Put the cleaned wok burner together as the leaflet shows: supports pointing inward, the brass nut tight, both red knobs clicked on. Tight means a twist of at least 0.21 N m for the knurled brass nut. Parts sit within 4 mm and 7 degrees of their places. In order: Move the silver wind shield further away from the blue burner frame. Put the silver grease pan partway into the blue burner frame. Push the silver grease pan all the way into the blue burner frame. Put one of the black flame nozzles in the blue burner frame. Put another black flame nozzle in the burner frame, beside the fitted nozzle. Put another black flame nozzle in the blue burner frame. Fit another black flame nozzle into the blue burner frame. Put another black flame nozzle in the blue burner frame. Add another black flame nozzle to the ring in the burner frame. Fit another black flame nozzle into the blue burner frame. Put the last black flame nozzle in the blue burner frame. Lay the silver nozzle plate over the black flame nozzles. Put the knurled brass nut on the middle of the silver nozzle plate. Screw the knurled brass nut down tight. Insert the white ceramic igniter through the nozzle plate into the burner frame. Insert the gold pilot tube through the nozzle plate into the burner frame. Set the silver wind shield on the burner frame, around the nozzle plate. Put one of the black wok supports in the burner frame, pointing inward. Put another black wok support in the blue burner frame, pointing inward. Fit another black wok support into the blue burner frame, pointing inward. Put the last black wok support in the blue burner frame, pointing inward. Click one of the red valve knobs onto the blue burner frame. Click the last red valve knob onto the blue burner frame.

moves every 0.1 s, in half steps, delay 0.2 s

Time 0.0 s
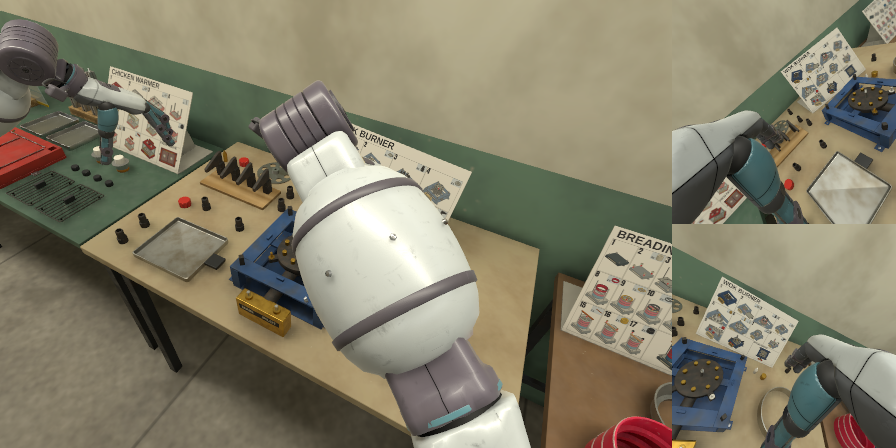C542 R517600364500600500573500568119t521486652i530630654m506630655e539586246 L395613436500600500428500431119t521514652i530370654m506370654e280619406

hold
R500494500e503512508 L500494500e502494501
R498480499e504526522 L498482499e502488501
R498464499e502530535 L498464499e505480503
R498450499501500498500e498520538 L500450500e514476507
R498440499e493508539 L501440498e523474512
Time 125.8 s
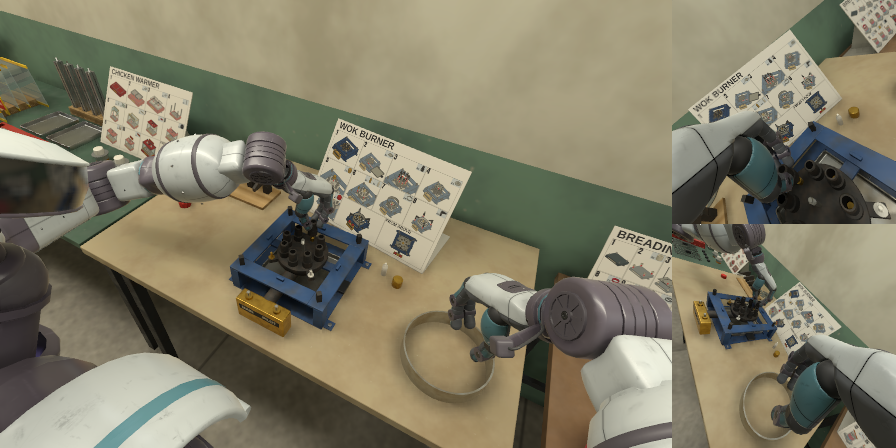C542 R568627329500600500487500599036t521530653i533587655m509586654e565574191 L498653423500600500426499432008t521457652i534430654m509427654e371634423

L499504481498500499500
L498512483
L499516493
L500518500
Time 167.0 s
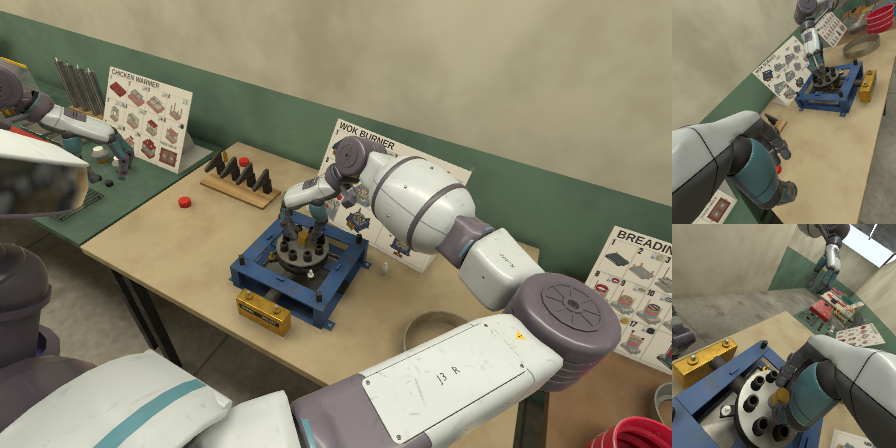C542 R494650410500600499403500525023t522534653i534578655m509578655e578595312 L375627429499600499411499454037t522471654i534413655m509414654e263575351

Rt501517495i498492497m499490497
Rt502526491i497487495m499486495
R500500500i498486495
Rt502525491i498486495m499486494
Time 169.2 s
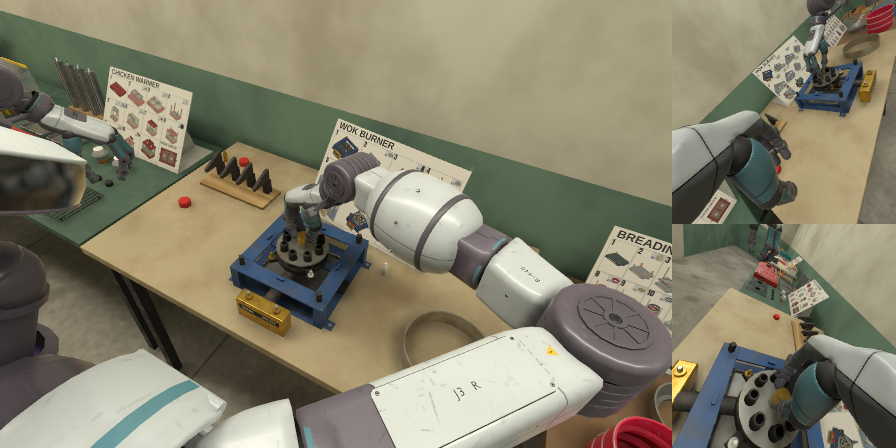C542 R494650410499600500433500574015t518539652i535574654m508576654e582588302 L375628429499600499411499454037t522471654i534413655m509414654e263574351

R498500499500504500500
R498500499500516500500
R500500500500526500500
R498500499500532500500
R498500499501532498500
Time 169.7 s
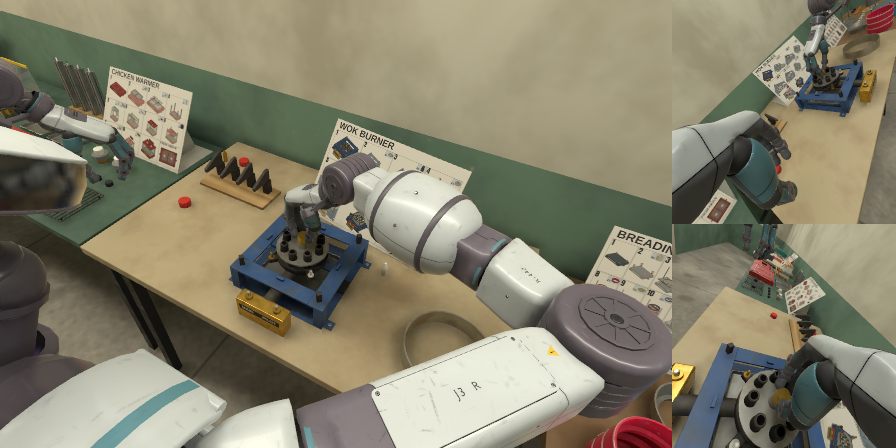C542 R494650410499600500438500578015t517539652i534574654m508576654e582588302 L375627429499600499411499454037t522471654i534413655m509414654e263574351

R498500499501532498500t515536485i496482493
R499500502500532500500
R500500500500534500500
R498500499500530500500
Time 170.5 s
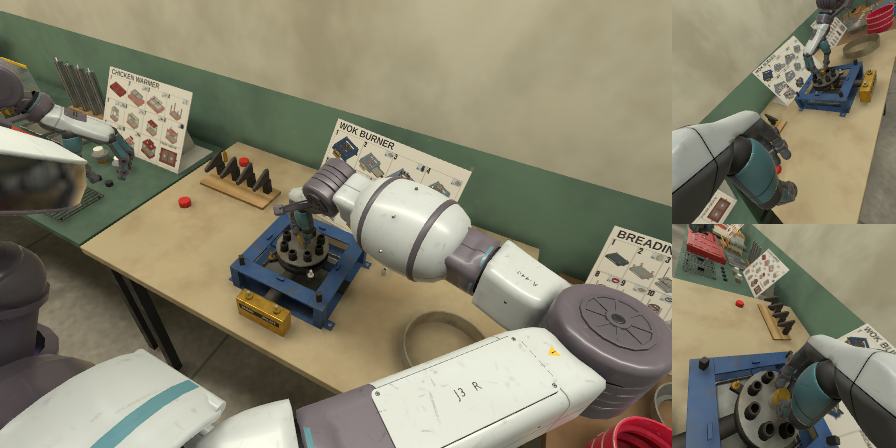C542 R494650410499600500471499596015t517539652i534574654m508576654e582588302 L375627429499600499411499454037t522471654i534413655m509414654e263574351

R498500499498512499500e499492506
R498500499498524499500
R497500501499530497500
R498500499501528498500
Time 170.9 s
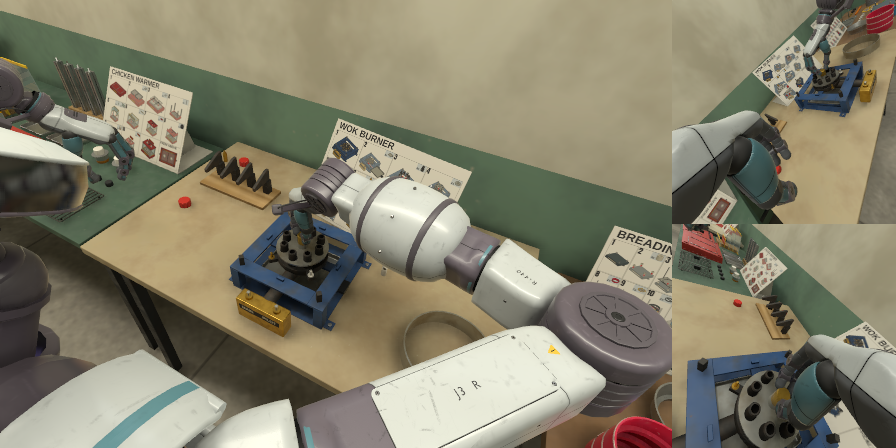C542 R494650410499600500475500597016t518539652i533575654m508576654e582587302 L375628429499600499411499454037t522471654i534413655m509414654e263574351

R498500499500518500500
Rt517537484
hold
hold
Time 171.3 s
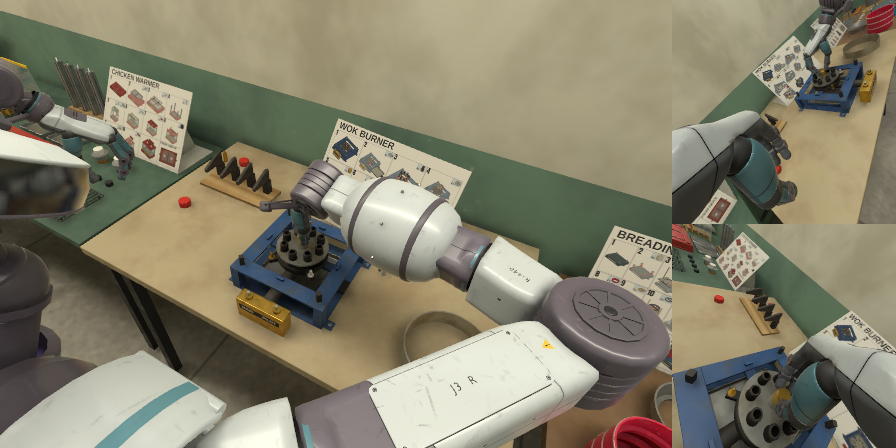C542 R494650410499600500489499599016t518539652i533574654m508576654e581587304 L375627429499600499411499454037t522471654i534413655m509414654e263575351

Rt509519494i498490497m500490496
R498498499t499500500i500499500m500499500
Ri500501500m500501500
Rt500499500
Ri500501499m500500499
Rt501500500i500501500m500500499
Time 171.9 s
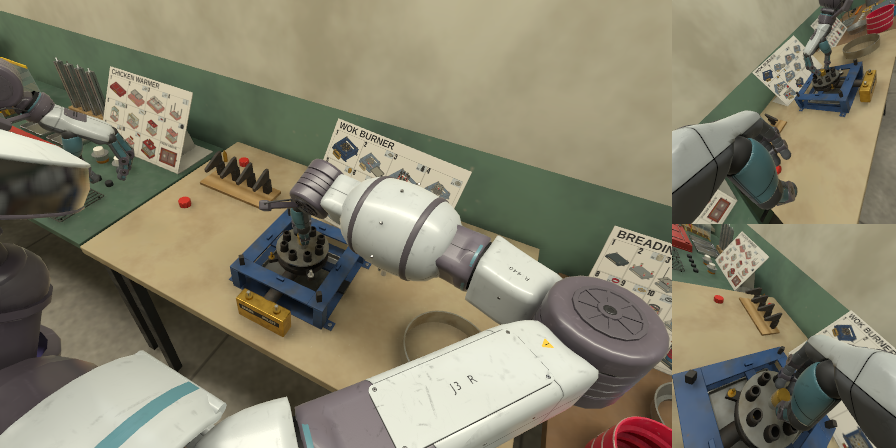C542 R494650410499600500489500599019t517537653i534575655m508578655e581587304 L375628429499600499411499454037t522471654i534413655m509414654e263575351

Rt502496500i499505500m500504500
R500496500t503493500i499509500m501508500
R500486500t504494500m501509500
R500472500t502497500i500504500m501504500
R500456500m501500500e498470499
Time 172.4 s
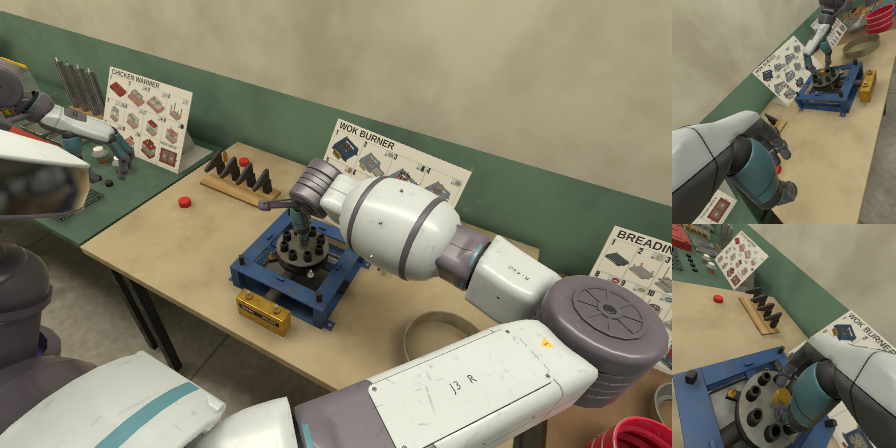C542 R494650410499600500490500599028t519533653i533581654m508582654e581587304 L375627429499600499411499454037t522471654i534413655m509414654e263575351

R500446500t501501500m500498500
R499448502
R500460500
R502478501
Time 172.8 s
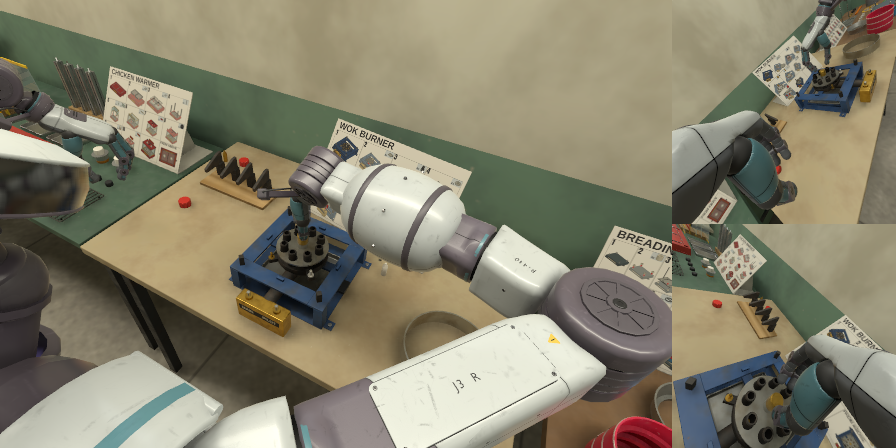C542 R494642410499600500490500600035t521530653i533585654m509586654e581582304 L375627429499600499411499454037t522471654i534413655m509414654e263575351

hold
R500500500
hold
hold
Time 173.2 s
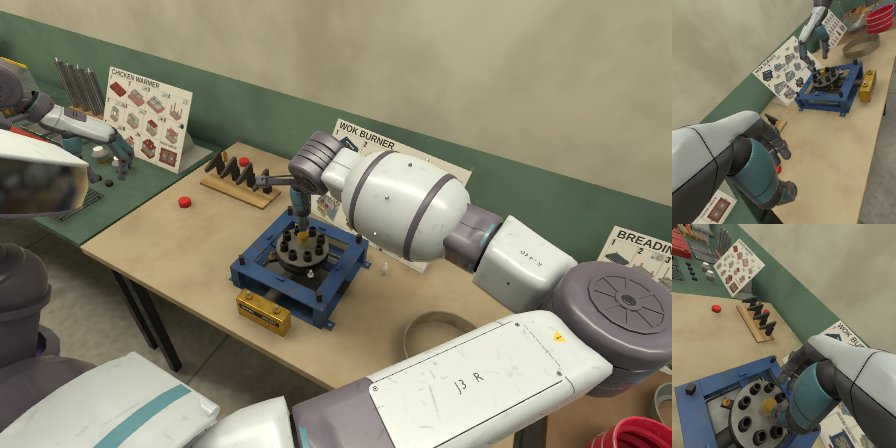C542 R494637410499600500490500599034t521531653i533585654m509585654e581580304 L375628429499600499411499454037t522471654i534413655m509414654e263575351

Rt500499501i501502501m500499500
Rt500489503i499513503m499491495
Rt500474503i496528503m498474473
Rt500467500i493532500m499472454
Rt500468496i490529495m502484452
Rt500479496m502495468
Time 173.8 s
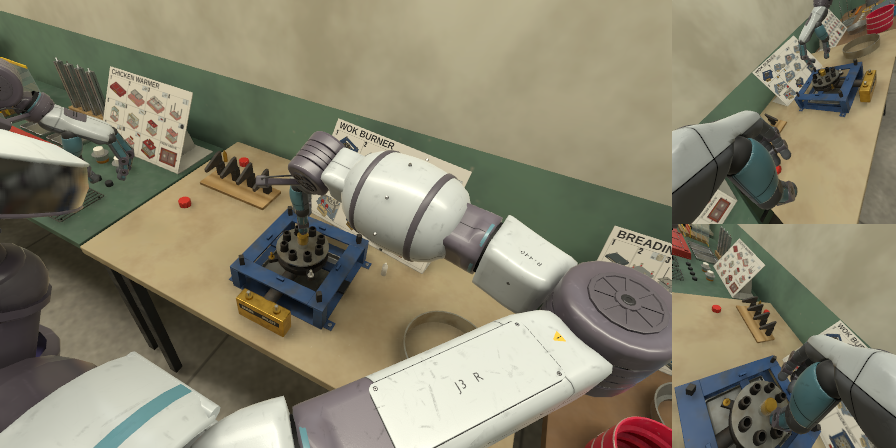C542 R494637410499600500490500599047t521519656i532600658m506572645e581580304 L375627429499600499411499454037t522471654i534413655m509414654e263575351

Rm500499486
Rm500499494
Ri499501500
hold
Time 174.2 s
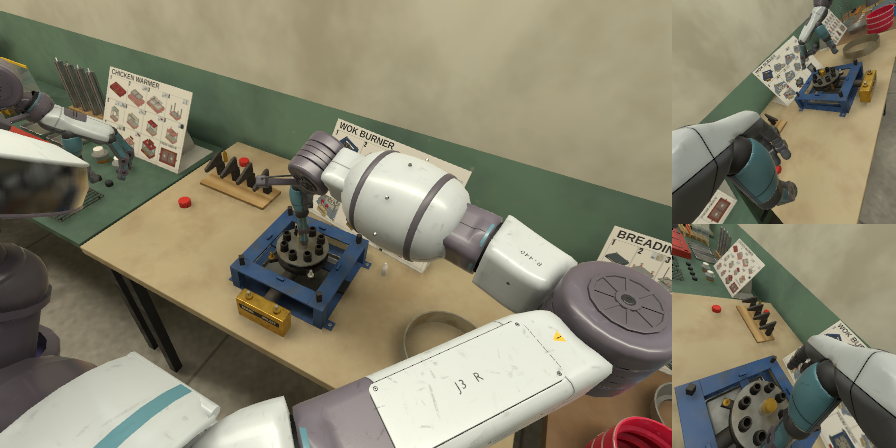C542 R494637410499600500490500599084t521487652i522629653m509555595e581580304 L375627429499600499411499454037t522471654i534413655m509414654e263575351

hold
hold
R518500500500504500500t500503501i500497501
R538500502501510498500t500507502i500494502
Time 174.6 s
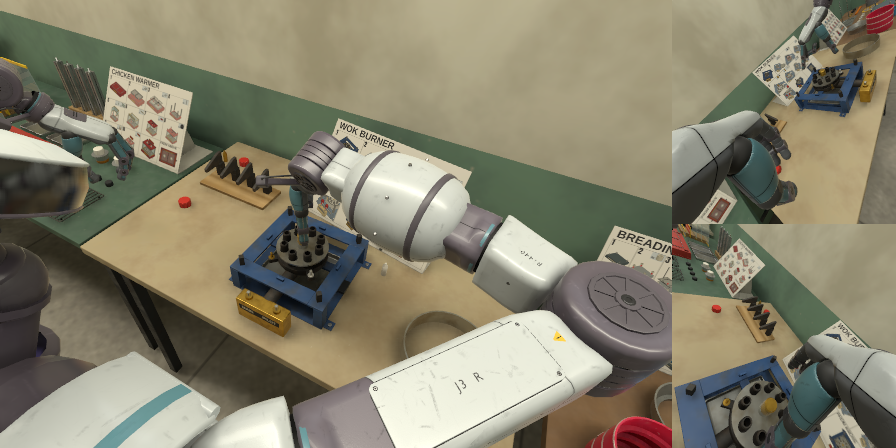C542 R494637410499600500490500599086t521486652i521630653m508555593e581580304 L375627429499600499411499454037t522471654i534413655m509414654e263575351

R563500501500516500500t500510501i500491501e510496467
R579500500500520500500t500511501i500489501
R595504500500524500500t500510500i500490500
R604512500501528498500t500510500i500490500
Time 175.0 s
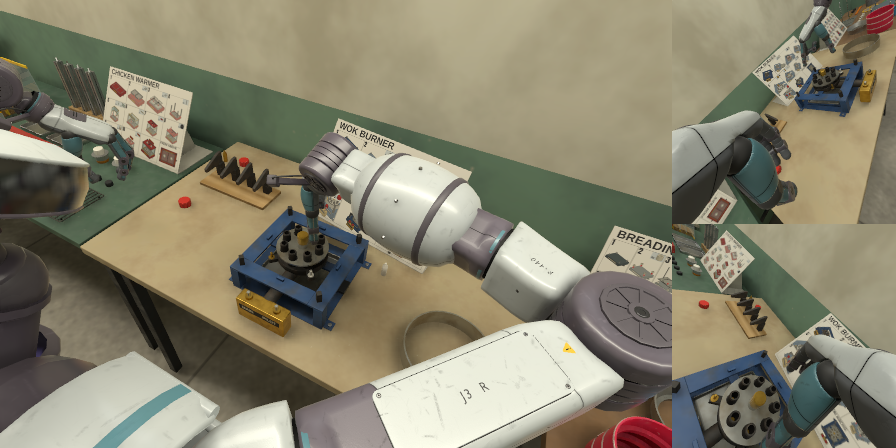C542 R502637410499600500498500600072t521495654i522621655m508555593e582580300 L375628429500600499411499454037t522471654i534413655m509414654e263575351

R606528501499530497500t500510500i500490500e511510456
R600542503498528499500t500510500i500489500 Le500498500
R591554502500528500500t500509500i500490500e508520468
R584574499500528500500t500509500i500489500e508532475 Le503512504
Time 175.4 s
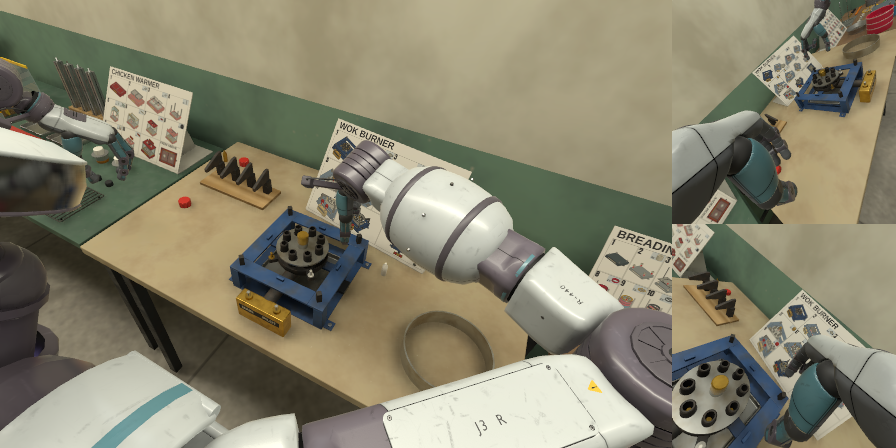C542 R523640410500600500517500599053t521508654i522607655m508555593e585582290 L375627429500600499411499454037t522471654i534413655m509414654e263574351

R579566505504528497500t500509500i500489500e504524484
R571588499499528497500t500509500i500490500e504540488
R563570501501526498500t500509500i500495500e501530494
R552564500501522498500t500501499i500496499e500526496
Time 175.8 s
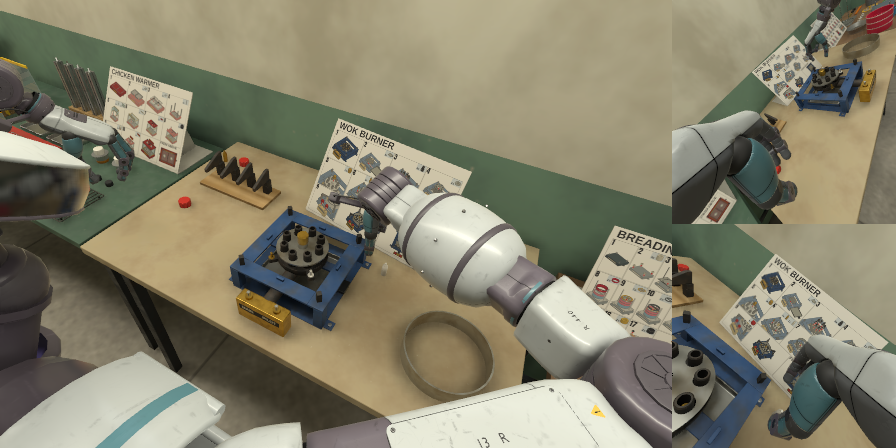C542 R540654410500600500536500593035t521519654i522594655m508555593e587588285 L375628429499600499411499454037t522471654i534413655m509414654e263575351

R535556498t501513497i502483497m500500497e499520502
R520536501501506498500t500501500i500499500m500500501e499512502
R507522499t500505500i500497500m500500501e499510502
Rt500497501i499508501
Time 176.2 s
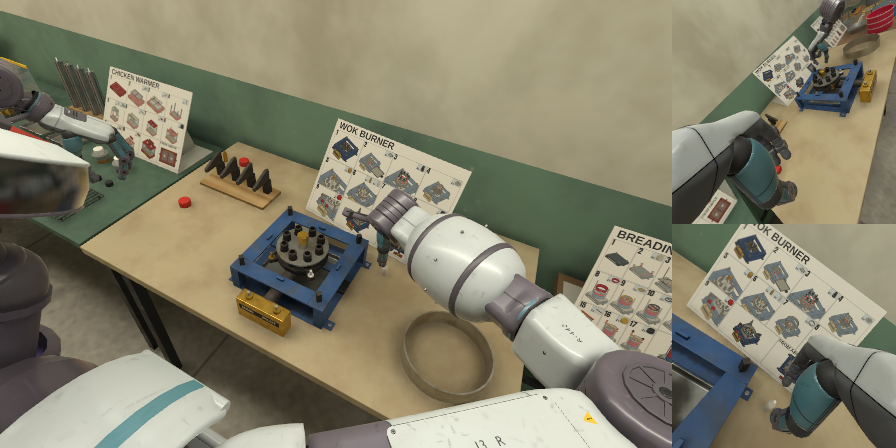C542 R549666410500600500547500588019t522529652i523582653m508554591e587593283 L375627429499600499411499454037t522471654i534413655m509414654e263574350

Rt500499500
hold
R500500500
R500506500t500504500i500498500
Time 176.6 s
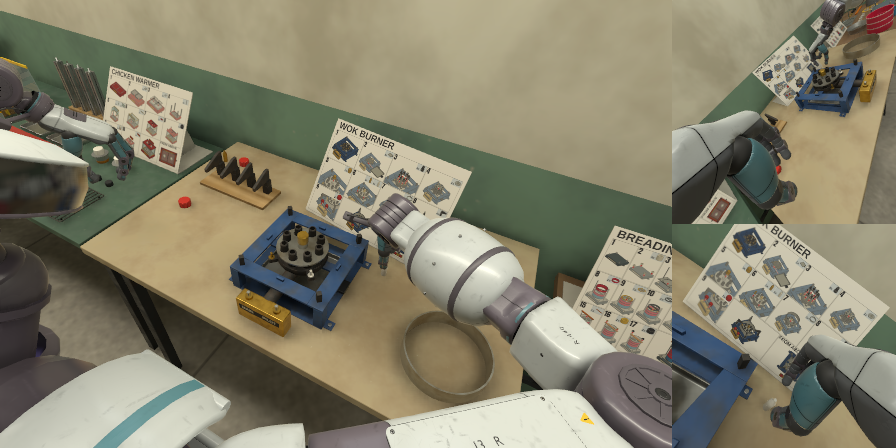C542 R550668410500600500548499588024t522527653i522589654m508554593e587594283 L375627429499600499411499454037t522471654i534413655m509414654e263574351

R500514500497498501500t500505500i500496500
R498530499
R497548501t500504500i500496500
R500556500t500503500i501497500
R500548500t500503500i501496500
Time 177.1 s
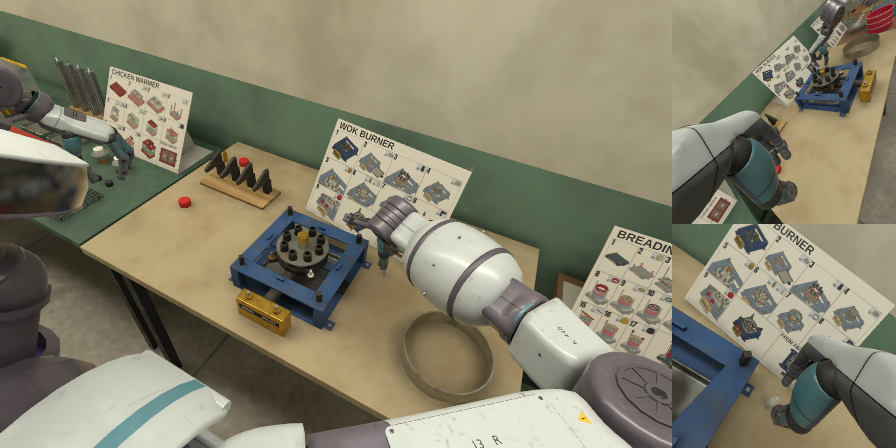C542 R550671410500600499547501588018t522531653i523586654m508554593e587595284 L375627429499600499411499454037t522471654i534413655m509414654e263574351

R501530498t499503500e499508502
Rt500503500i500497500
Rt500503500i500497500
R500500500t500503500i500497500
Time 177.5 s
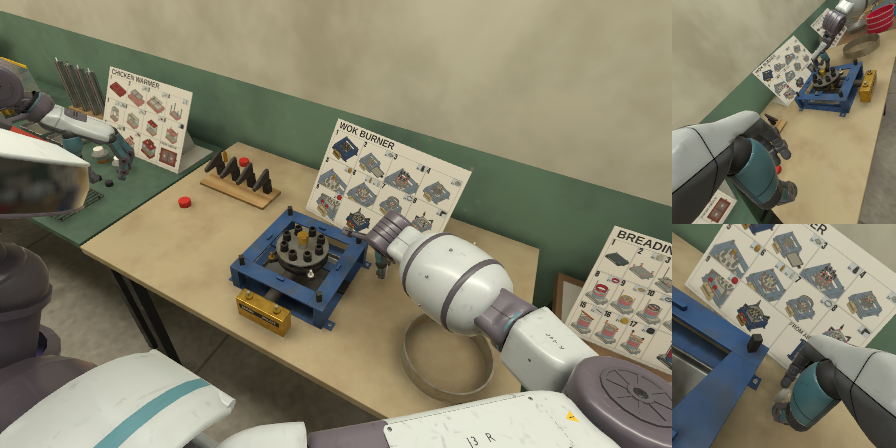C542 R549680410500600499547501588013t522535653i524582654m508554593e586600285 L375627429499600499411499454037t522471654i534413655m509414654e263574351

Rt500503500i500497500
Rt500503500i500497500
Rt500504500i500497500
Ri500496500
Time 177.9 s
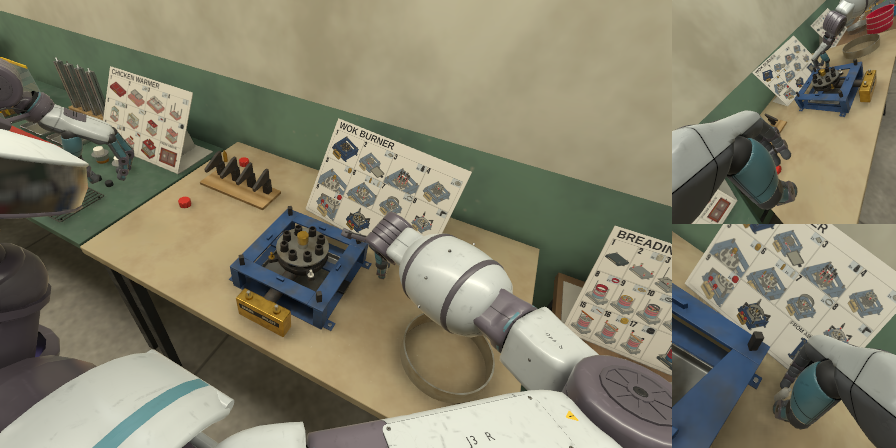C542 R550680410500600499547501588008t522538653i524579655m508554593e586599285 L375627429499600499411499454037t522471654i534413655m509414654e263574351

Rt499504500
Rt500504500i501496500
Rt500502499i500498499
Rt501506498i501494498m500500497
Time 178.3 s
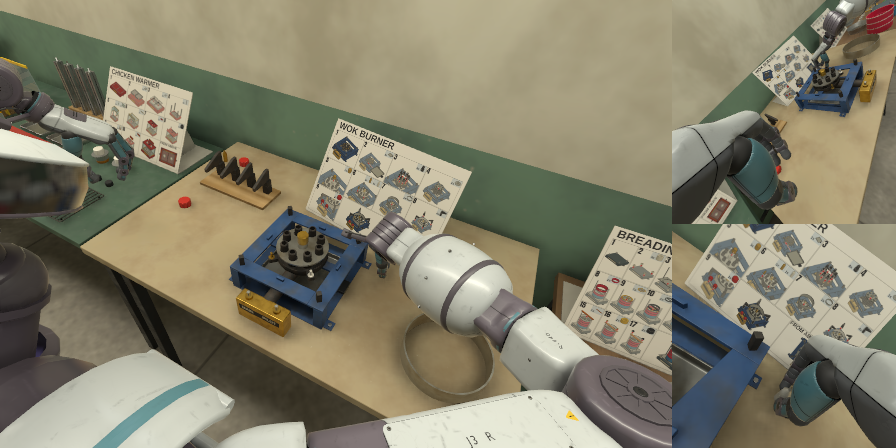C542 R550680410500600499547501588002t522542653i524575655m508554593e586599285 L375627429499600499411499454037t522471654i534413655m509414654e263574351

Rt501510497i501490497m500499496
Rt501510497
Rt501511497i501490497m500500496
Rm500500496
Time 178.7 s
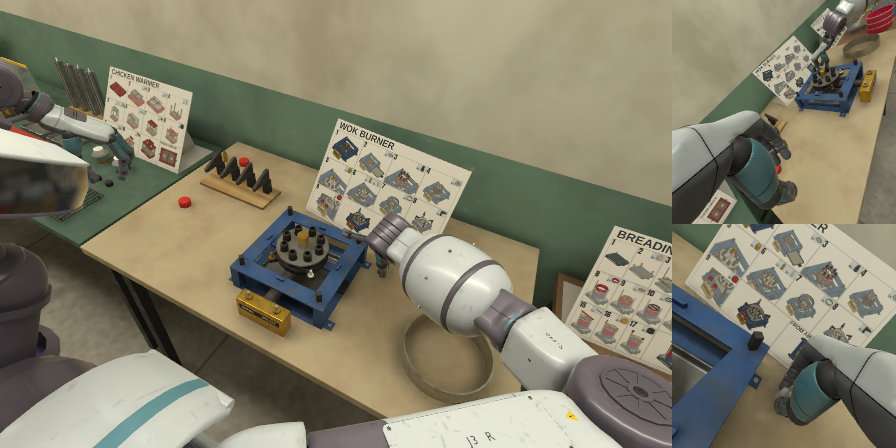C542 R550680410500600499547501588000t522543653i524574654m508554590e586599285 L375627429499600499411499454037t522471654i534413655m509414654e263574351

Rm500500496
Rm500500496
hold
Ri502490497m500500496
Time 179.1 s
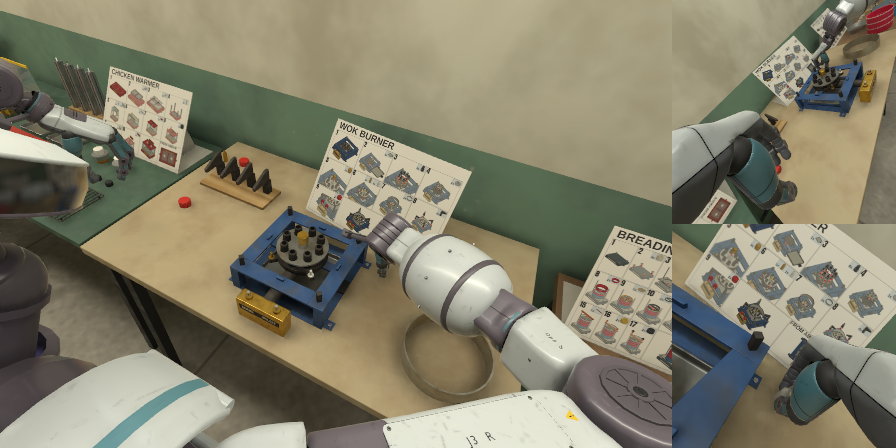C542 R550680410500600499547501588000t522544653i524573654m508554586e586599285 L375627429499600499411499454037t522471654i534413655m509414654e263574351

hold
R498490499m500501497
R493474496
R481454493500506500500
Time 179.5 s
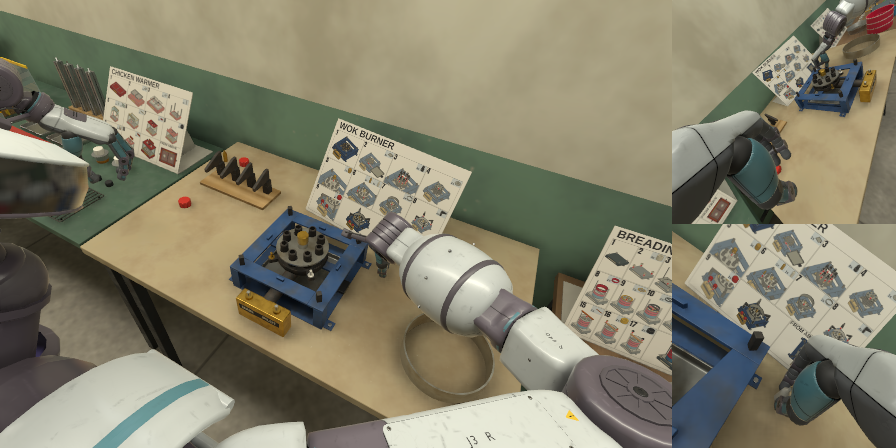C542 R550680410500600499547501588000t522544653i524573655m509554581e586599285 L375627429499600499411499454037t522471654i534413655m509414654e263574351

R466436487500516500500
R450420483500526500500e497466523
R440410478498532499500
R433406477498536499500
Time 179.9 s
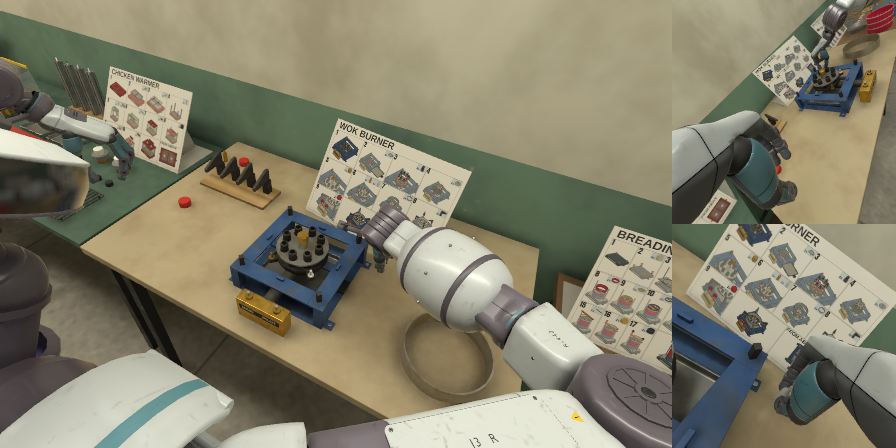C542 R546672409500600500551500586000t522544653i525573655m509555580e586597285 L375627429499600499411499454037t522471654i534413655m509414654e263574351

R428408474498536499500e485462555
R421420470498536499500t502510497i501490497m500501499e483462563
R409434466498536499500e475464577
R400464462496536498500e468482592
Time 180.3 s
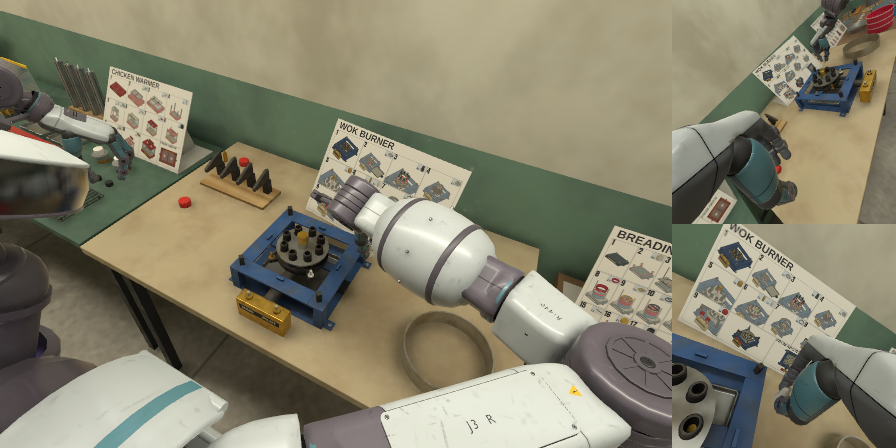C542 R533654404500600500570500572000t522544653i525573655m509555580e585590292 L375627429499600499411499454037t522471654i534413655m509414654e263574351

R393484462496536498500e462470600
R399516461496532500500e452456601
R416532467498530499500e449444593
R440540476496522498500e454450575
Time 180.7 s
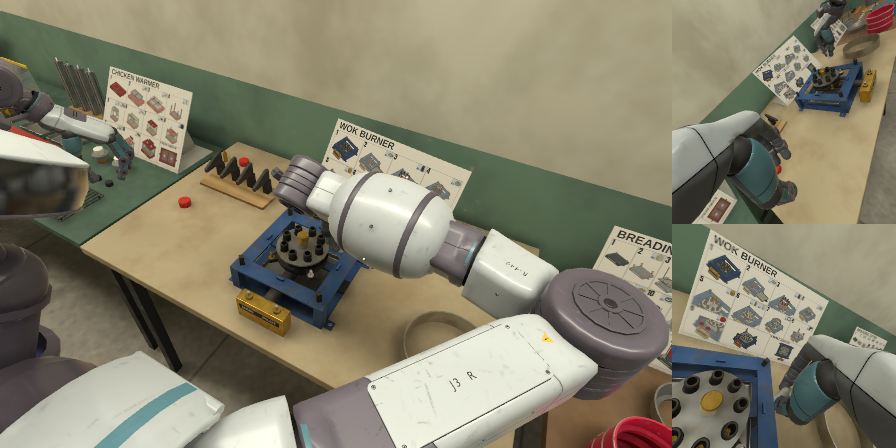C542 R514645396500600501585500552001t522544653i524574655m509556579e579585308 L375627429499600499411499454037t522471654i534413655m509414654e263574351

R461538484496514500500e466458552
R480528492497506501500e478470529
Re489484512
hold
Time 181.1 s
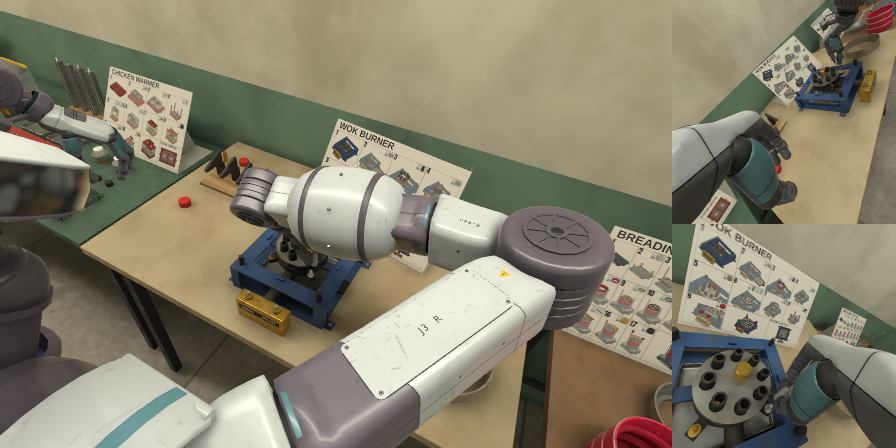C542 R501652391500600500592500538001t522544653i524574655m509556579e571575323 L375627429499600499411499454037t522471654i534413655m509414654e263575351

hold
hold
R500502500
R500504500
R498508499
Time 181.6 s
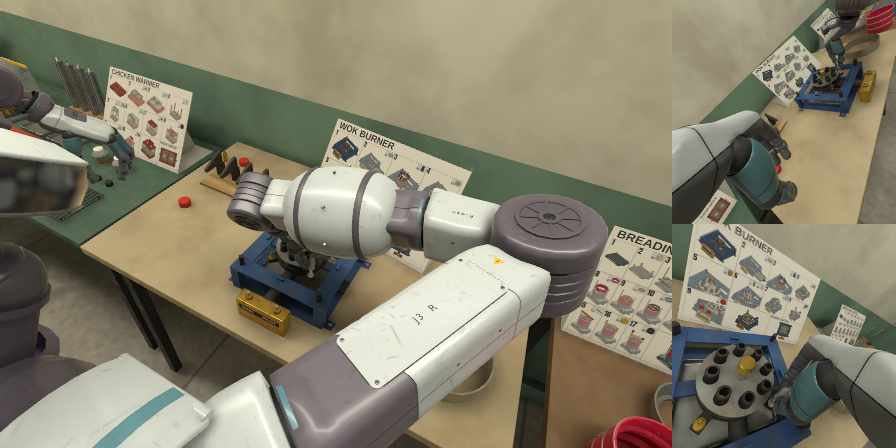C542 R500654391500600500593500538001t522544653i524574655m509556579e570573324 L375628429499600499411499454037t522471654i534413655m509414654e263574351

R497510501
R497512501
R500512500
R500512500
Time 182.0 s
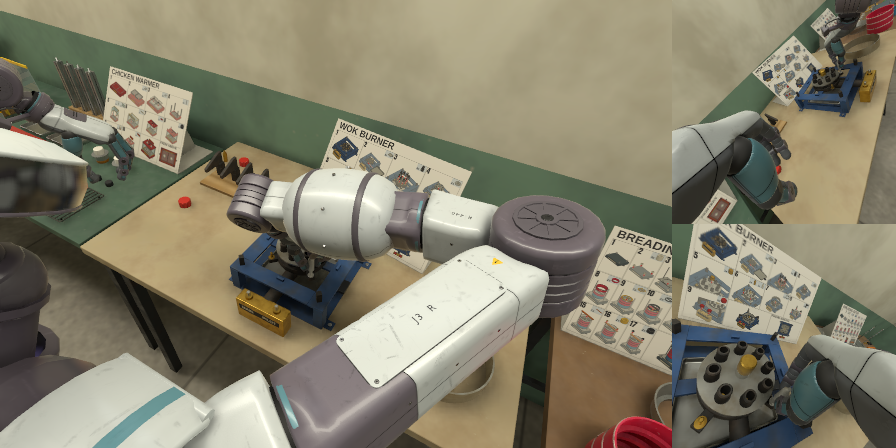C542 R499655391500600499593500538001t522544653i524574655m509556579e569574325 L375627429499600499411499454037t522471654i534413655m509414654e263574351

R500512500
R500512500
R500512500
R500512500
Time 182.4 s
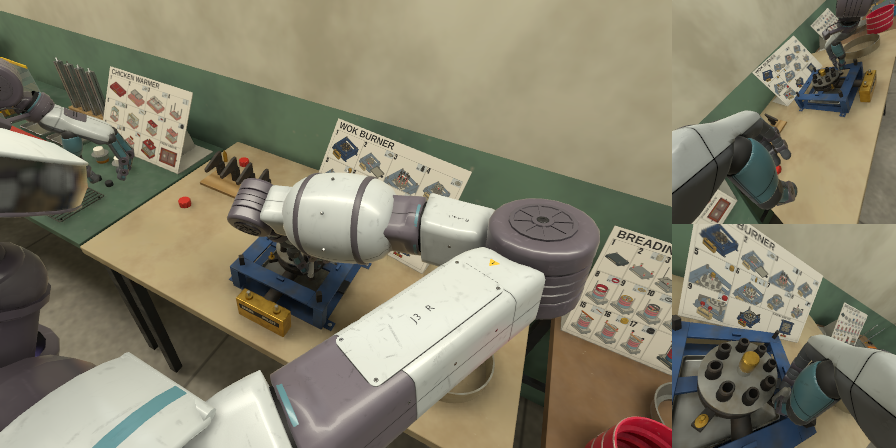C542 R499658391500600499593500538001t522544653i524574655m509556579e569576325 L375627429499600499411499454037t522471654i534413655m509414654e263574351

R500512500e502502501
Re499498502
R500500500 Le500498500
Re501504498
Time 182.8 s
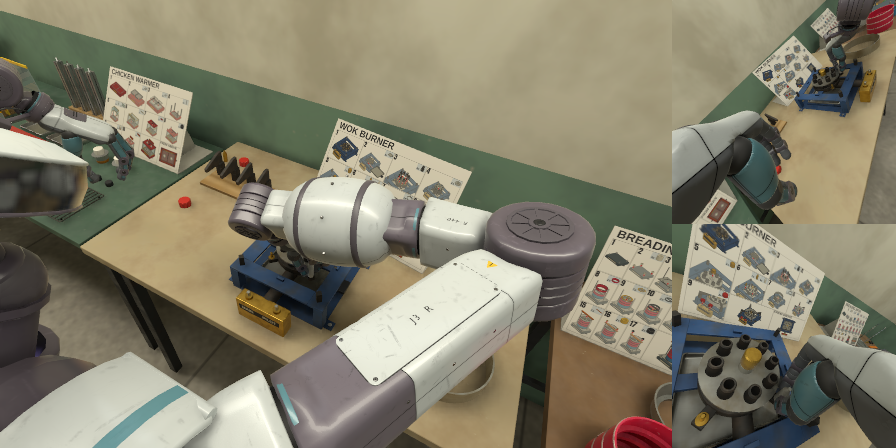C542 R499660391500600500593500538001t522544653i524573655m509556579e569577326 L375627429499600499411499454037t522471654i534413655m509414654e263575351

R500498500 Le500492500
Re500506500
Le500508500
hold
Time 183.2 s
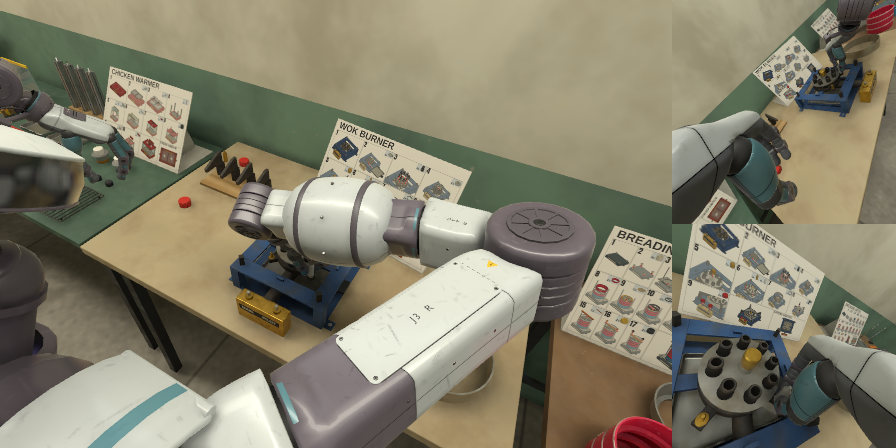C542 R500660391500600500593500538000t522544653i524573655m509556579e569577326 L375627429500600499411499454037t522471654i534413655m509414654e263573351

hold
Lt499503500i499495501m500503498
Lt499516502i496481503m499519486
Lt500531501i495469501m499531462
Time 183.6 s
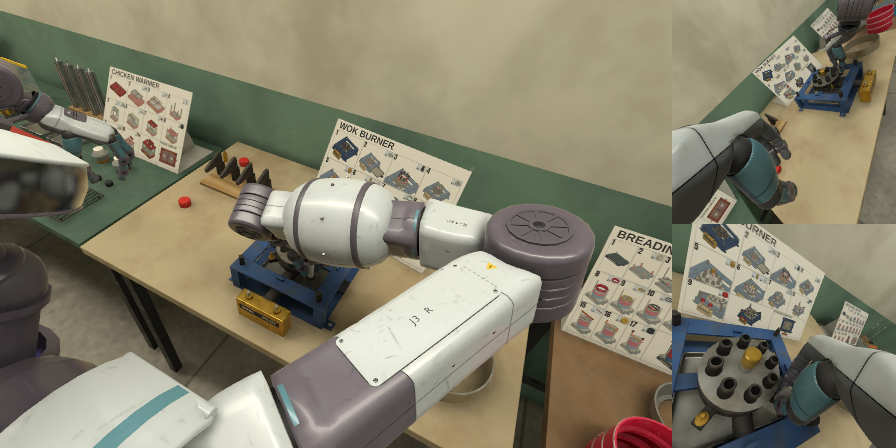C542 R499660391500600500593500538000t522544653i524573655m509556579e569578326 L375627429500600499411499454037t522471654i534413655m509414654e263574351

Lt500536498i491468497m499526451
Lt501528496i493476495m501509461
Li494487497m501502481
Lm501502492
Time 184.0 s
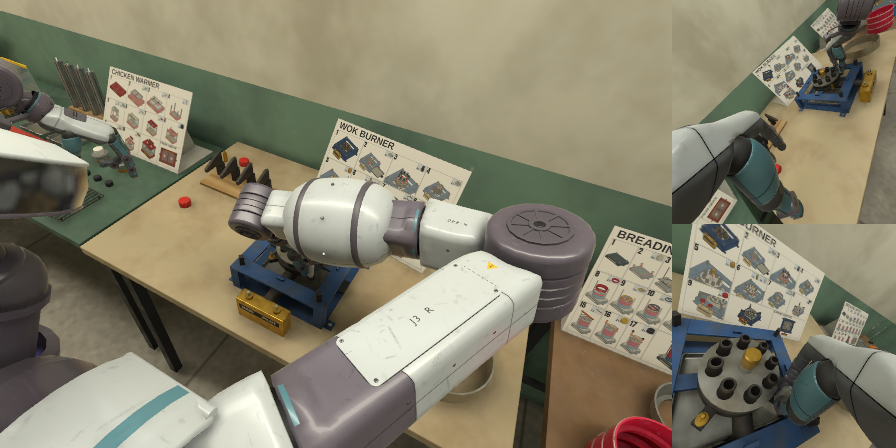C542 R499660391500600500593500538000t522544653i524573655m509556579e569578326 L375627429499600499411499454065t521499655i528383656m507444617e263574351

Lm500501494
Rt501508498i501492498 L501500503t500499500i499502500
Rt500503499i500497499 L505500516500496500500t500495501i500503501
R500498500t500499500i500500499 L512500533500490500500t500492501i500506501
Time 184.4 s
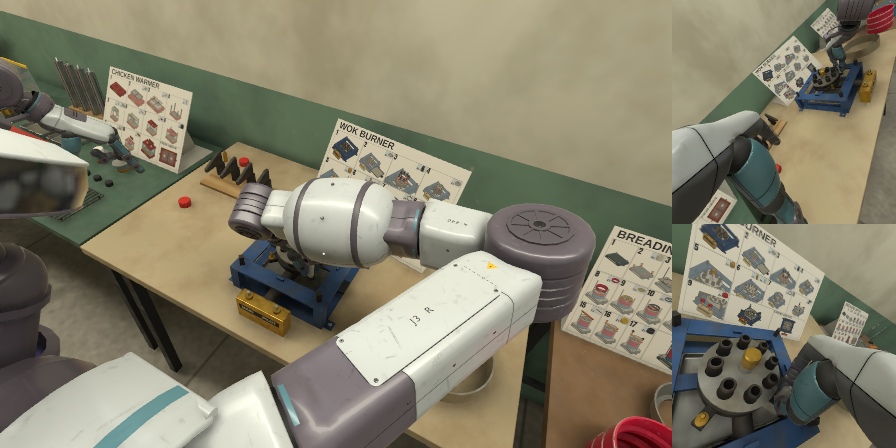C542 R500660391500600500593500538000t522544653i524573655m509556579e569578326 L375627429499600499411499454085t522514652i522371653m508447595e263574351

Ri500501500 L520500558500484500500t500490501i500506500
Rt500499500 L526500576500480500500t499490501i499508500
Rt500499500i500501500 L532502594500476500500t499490500i499508499
Rt501497500i500502500 L536502604502472501500t500489500i500508499
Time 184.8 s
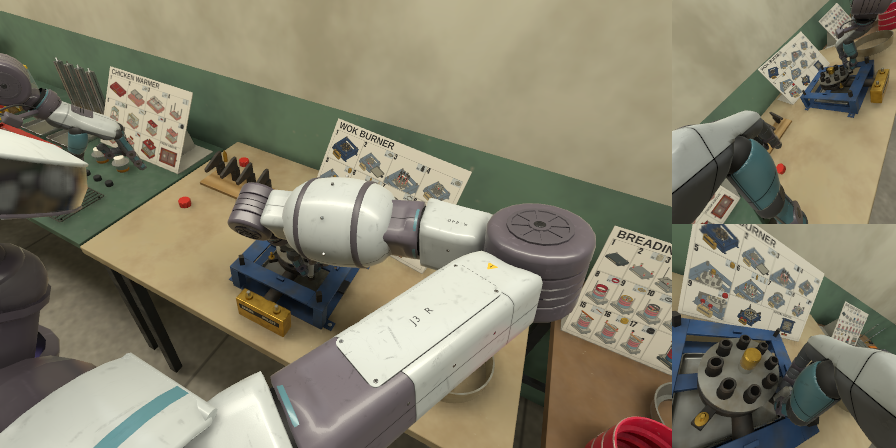C542 R499660391500600500593500538003t522543653i524575654m509556579e569577326 L377627436500600499414499449072t522506653i522380656m508446593e265577356

Rt500493500i499507500m500500502 L538502610503470499500t500489500i500509500
R500498500t500490500i499510500m500498508 L538500610503470499500t500489500i500510500
R500484500t500491500i499508500m500499506 L538500608502470501500t500489500i500511500
R501468498m500499508e502478492 L538500608504470502500t500490500i500511500e569554588
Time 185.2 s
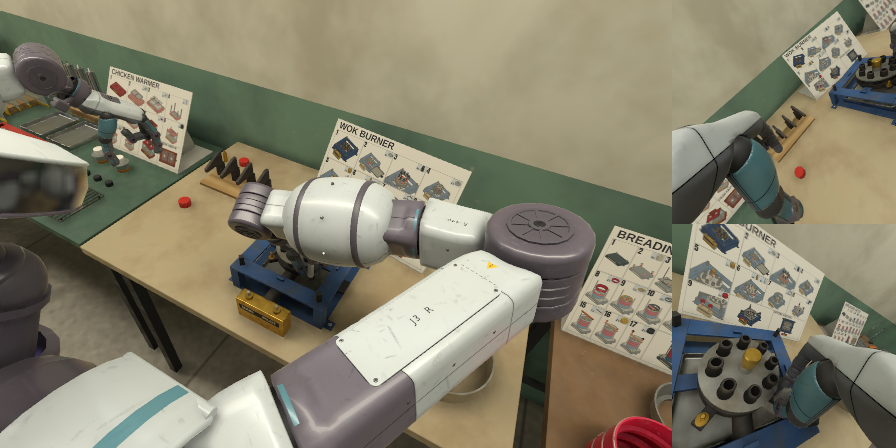C542 R499660391500600500593500538007t522539653i524578655m509556579e569577326 L384628456500600498425499434054t521492653i521391655m508446593e273588374

R513448489500496500500t500497500m500500507e514464473 L538504610504470502500t500491500i500511500e572544583
R526434475500490500500e524456445 L538504610504470502500t500491500i500505500
R540426462502478501500 L538514605504470502500t500498500i501505500
R549426453500468500500m500500502 L538524601504470502500t500498500i500504500
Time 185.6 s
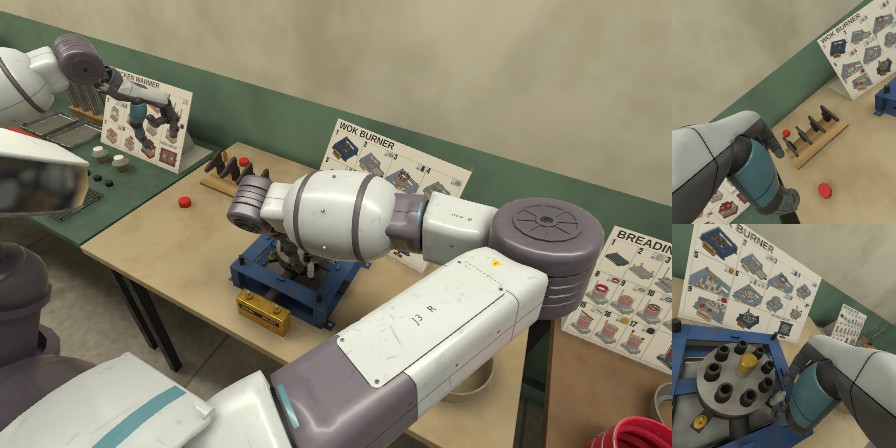C542 R500654390500600499592500538019t522531653i523586655m509554589e570574324 L391628478501600498440499420034t521480653i521405655m508446593e286599391

R556432448500462500500 L537540598504470502500i500503500
R560436446500460500500e550486343 L533550596504470502500t501492499i501508499m500500498
R564444443499460502500e543496331 L532564591504470502500t500498500i500501500m501500500
R565450439499462502500e536512323 L530570585504470502500t500499500m500500501
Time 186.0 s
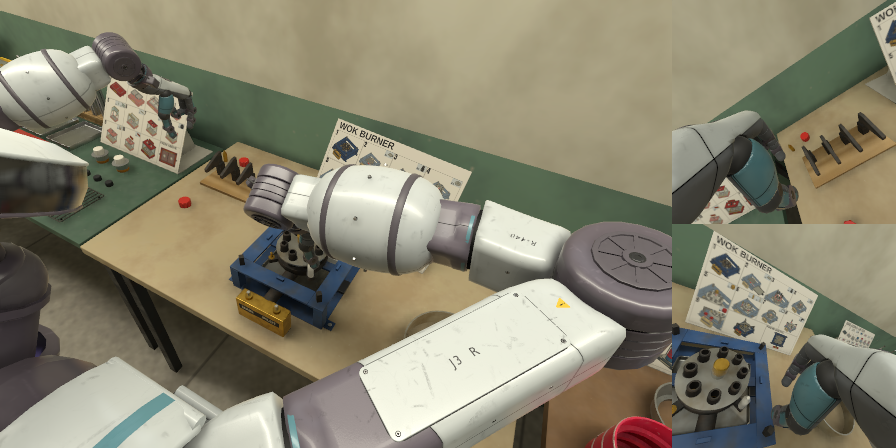C542 R509639382501600500583499556020t522530653i523586655m509554593e579567302 L398632499501600498458498409028t521476653i522410655m508446593e302607405

R569462437500462500500e526532320 L529574583504470502500
R571472433500460500500e513542315 L529576583504470502500
R574484432500460500500 L529574583504470500500
R576492432501462503500 L528576580504470502500
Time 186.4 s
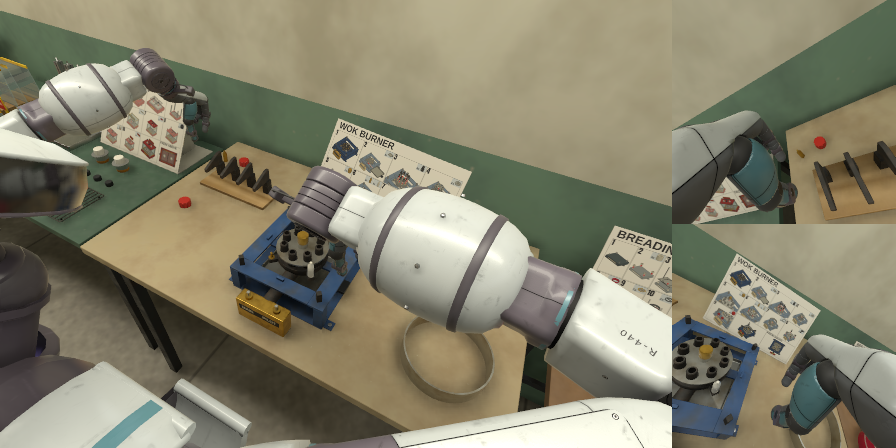C542 R522629369501600500565500576020t522530653i523586655m509554593e587569267 L404646517501600498477498403024t522473653i522411655m508446593e317614414

R576498432501462503500 L525570574504472502500
R576500432499462502500 L522560561504478502500
R576500432499460502500 L515548544504486502500
R575500431500460500500 L508538527e529506509
